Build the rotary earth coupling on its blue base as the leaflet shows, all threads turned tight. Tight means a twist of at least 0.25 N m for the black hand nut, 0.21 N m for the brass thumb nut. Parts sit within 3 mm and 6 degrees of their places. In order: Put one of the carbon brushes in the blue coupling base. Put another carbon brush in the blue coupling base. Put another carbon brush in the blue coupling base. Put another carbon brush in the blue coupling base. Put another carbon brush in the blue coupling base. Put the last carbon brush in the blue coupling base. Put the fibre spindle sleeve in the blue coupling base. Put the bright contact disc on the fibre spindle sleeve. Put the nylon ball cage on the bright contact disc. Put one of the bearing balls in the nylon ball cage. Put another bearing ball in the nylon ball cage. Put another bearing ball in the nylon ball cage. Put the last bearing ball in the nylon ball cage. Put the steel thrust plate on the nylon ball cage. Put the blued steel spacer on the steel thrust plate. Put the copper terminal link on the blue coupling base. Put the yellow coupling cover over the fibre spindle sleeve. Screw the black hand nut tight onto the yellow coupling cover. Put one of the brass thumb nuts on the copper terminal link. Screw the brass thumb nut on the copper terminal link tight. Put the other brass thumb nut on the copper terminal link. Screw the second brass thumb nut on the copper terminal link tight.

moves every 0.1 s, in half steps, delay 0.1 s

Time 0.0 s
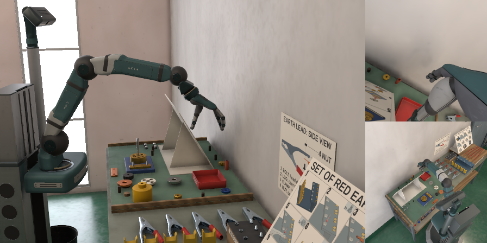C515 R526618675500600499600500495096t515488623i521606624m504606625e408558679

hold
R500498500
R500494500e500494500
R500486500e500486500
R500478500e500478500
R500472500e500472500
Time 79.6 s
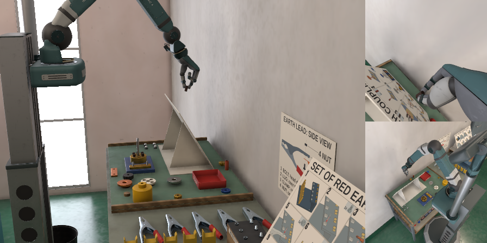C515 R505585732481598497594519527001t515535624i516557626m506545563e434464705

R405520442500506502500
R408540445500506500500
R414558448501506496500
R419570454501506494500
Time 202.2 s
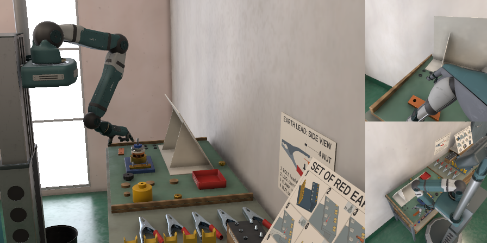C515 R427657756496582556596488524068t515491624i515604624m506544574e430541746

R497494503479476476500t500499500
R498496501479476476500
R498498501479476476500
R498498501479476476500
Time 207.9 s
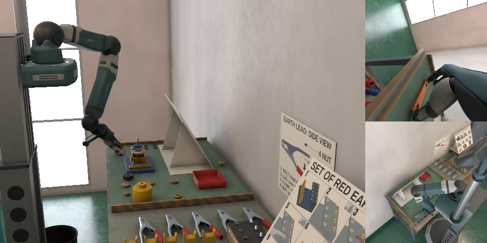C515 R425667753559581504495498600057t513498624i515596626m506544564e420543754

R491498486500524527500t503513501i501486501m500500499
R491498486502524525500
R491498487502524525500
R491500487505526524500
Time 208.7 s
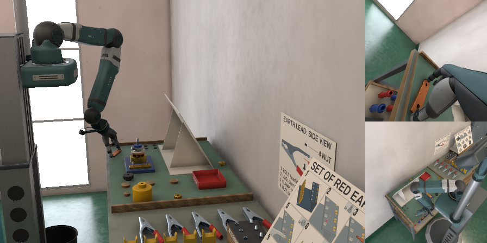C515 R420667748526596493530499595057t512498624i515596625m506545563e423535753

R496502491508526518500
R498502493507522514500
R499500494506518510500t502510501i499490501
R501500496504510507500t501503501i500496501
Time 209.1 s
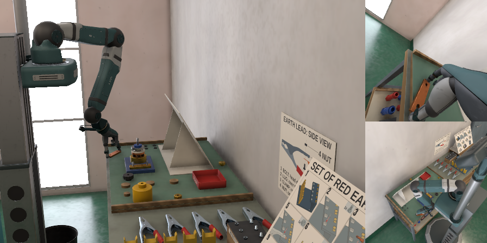C515 R419667746512599495547499588057t514498625i515596625m506545563e425535752

R500502498501504502500t499499500i500501500
Rt499497500i500503500
Rt499495500i500504500
Rt500493499i500506499m500499505
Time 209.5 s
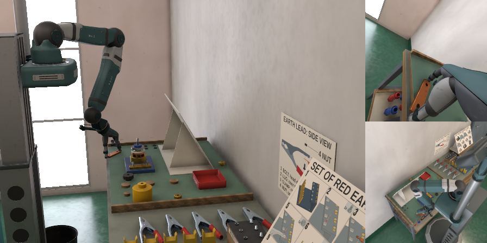C515 R418667746509599496551499586060t514496625i515598625m506545563e425535751

Rt501496499i501506498m500498507
Ri500503499m500499509
Ri500501500m500500506
Ri500501500m500501504
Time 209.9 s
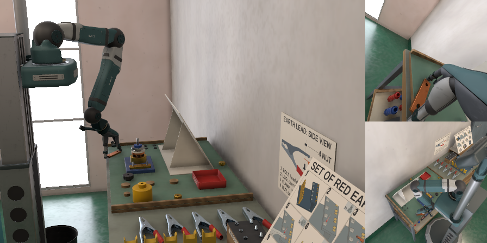C515 R418667746509599496551499586067t514491624i515603625m506543570e425535751

hold
Rm500500502
Rt500499500m500500501
hold
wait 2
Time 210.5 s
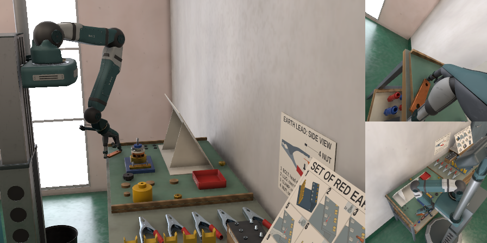C515 R418667746509599496551499586069t515489623i515603625m506544574e425535751

hold
R500500500500498498500
R500500500503498497500
R500500500503498495500
R500500500503496495500
hold
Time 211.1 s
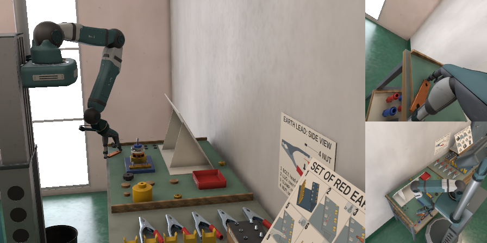C515 R418667746512599497550497586069t515489624i515603625m506544574e425536751

hold
hold
Rt501505501i500495501
hold
Rt501506501i500496500
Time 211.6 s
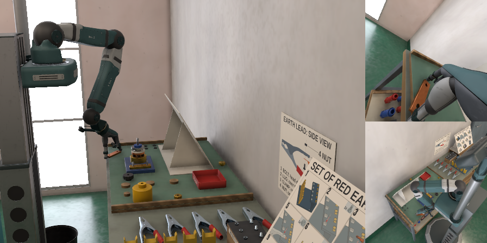C515 R419667746513599498549495587067t515490624i515601625m506544574e425537751

Rt500504500i500505498
Rt500502501i500503499
Rt500506502i500497501m500500498
Rt500510502i500490502m500500497
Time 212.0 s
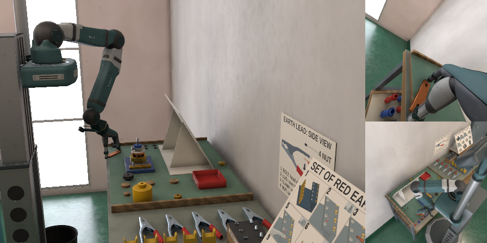C515 R419667746513599498549495587061t516495625i515597626m506544574e425537751

Rt500511502i500490502m500500497
Rm500500497
Rm500500497
Rm500500497
Rm500500497
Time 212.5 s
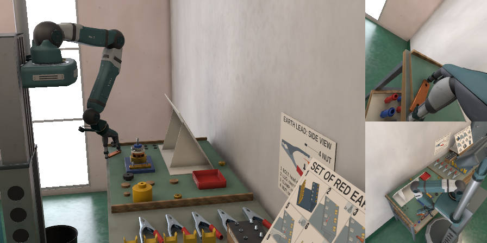C515 R419667746513599498549495587059t515496625i515595627m506544569e425537751

Rm500500497
hold
Rm500500497
R500488498
R502462499
R504434499500502500500m500501498
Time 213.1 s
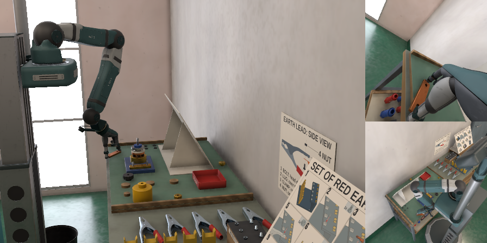C515 R418666746513599498549495587058t515496625i515595627m506544565e425536751

R509412498500504500500t500506501
R516402492500506500500
R528400486500512500500t500492497i500511497m500499511
R546412478500518500500i500511497
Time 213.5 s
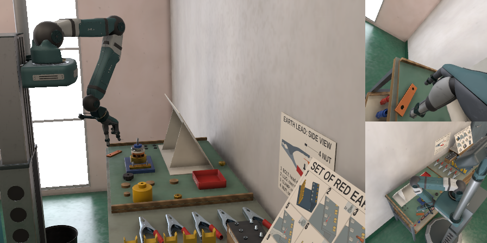C515 R420650745513599498551495586045t516506627i515587628m506545563e427519750

R569428471500526500500i500509497
R585450463500530500500t499500499
R595474455500532500500t500505500
R583490454500528500500
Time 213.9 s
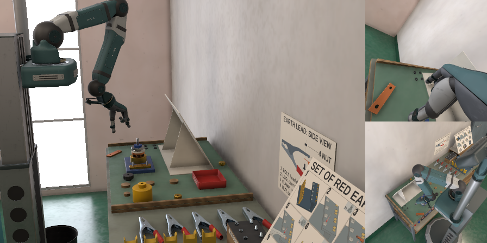C515 R433634740512599496565495576055t515498624i515593627m506544574e434500738

R548496473500516500500t500505500i500509498
Rt500505500
Rt500505500
R500500500t500505500
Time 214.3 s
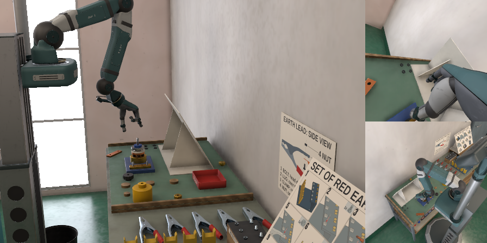C515 R444633734512599495574495567051t515505624i515599626m506544574e439497729

Rt500504500
R500500500t500504500
Rt500504500
hold
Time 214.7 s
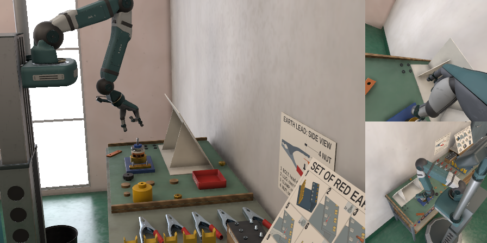C515 R444633734512599495574495567048t516510624i515601625m506544574e439497729

Rt500503500
hold
Rt500499500i500499500
Rt500504500i500493502m500500499
Rt500502500i500497500m500500501
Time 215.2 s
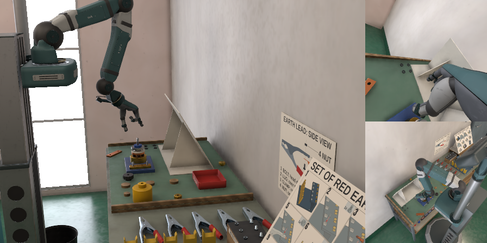C515 R444633734512599495574495567044t516513624i515601625m506544574e439497729

hold
Rt500502500m500500501
hold
hold
Rt500502500
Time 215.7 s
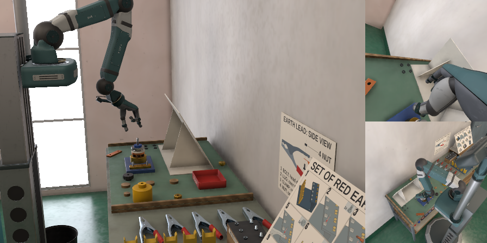C515 R444633734512599495574495567037t516517624i516593627m506544575e439497729

Ri500508498
hold
Ri500504499
Rt500498500i500503499
Rt500502500i500498500
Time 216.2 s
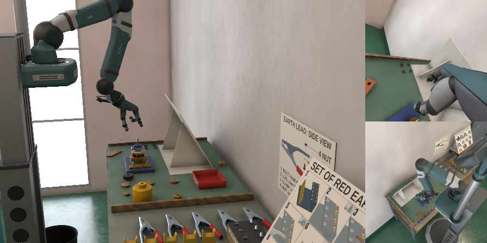C515 R444633734512599495574495567038t516518624i515598626m506544575e439497729

Ri500499499
Rt500502500i500500499
hold
Rt499501500
Ri500509498
Rt500502500
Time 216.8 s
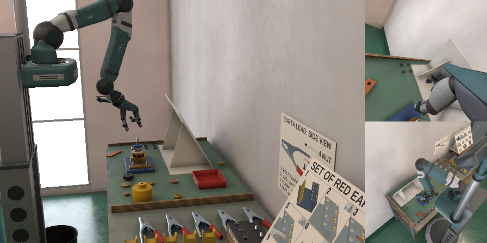C515 R444633734512599495574495567034t515519625i516593627m506544575e439497729

hold
Rt500502500
Rt500502500
Rt500502500
hold
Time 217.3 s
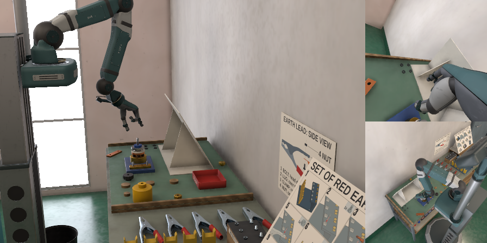C515 R444633734512599495574495567035t515522625i516601625m506544575e439497729

hold
Rt500501500
Rt500498499i500499500
Rt500503499i499494502m500500498
Rt500499500i500499500m499500500
Ri500500499m499500500
Rt500499501i500500499m500500501
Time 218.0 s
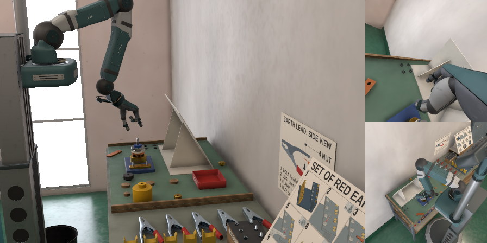C515 R444633734512599495574495567031t515524624i515596626m506544573e439497729

Ri500497499
Rt500501500i500496500
Rt500502500i500495500
Rt500493500i500492500
R484516508500494502500t500472500i500505500
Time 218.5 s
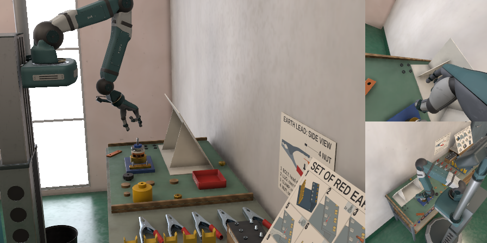C515 R444633734512599495574495567030t515523625i515593625m506544574e439497729

R460536519500486502500t500467499i500513499
R441556531500480502500
R433568537498476501500
R429574536497474503500
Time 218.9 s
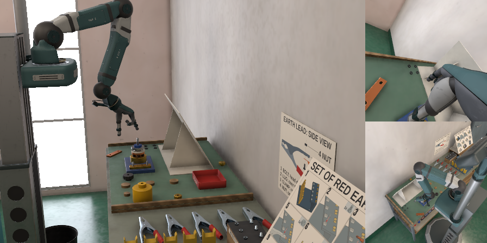C515 R437640738511599495569496573065t515493624i515602625m506544574e437505736

R432576535498474501500
R439568530500478502500
R450556527500482502500
R467536517500488502500
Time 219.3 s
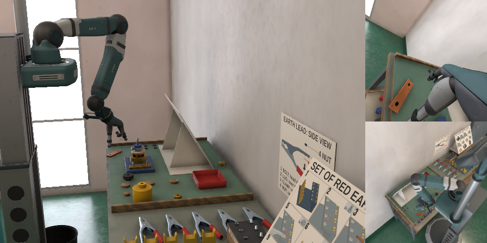C515 R424655745511599495554498584069t515490624i515604624m506544574e429522748

hold
R495502503
hold
hold
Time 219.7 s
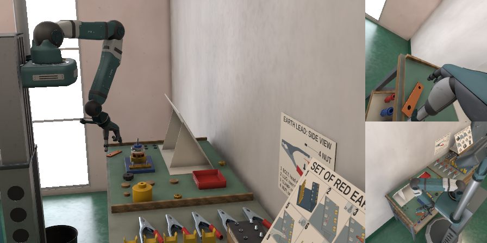C515 R419660747511599495550499587069t515490624i515604624m506544574e426527751

hold
R500516498503500497500
R500534498505500495500
R500540498505500497500
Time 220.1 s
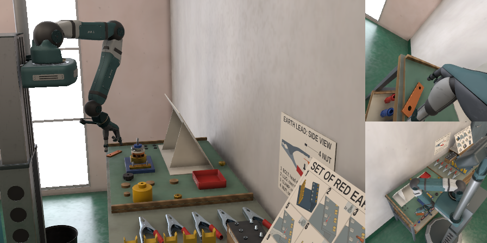C515 R419661747511599496550498587069t515490624i515604624m506544574e425528751

R498534500
R496520493
R493506488
R493500486500502500500
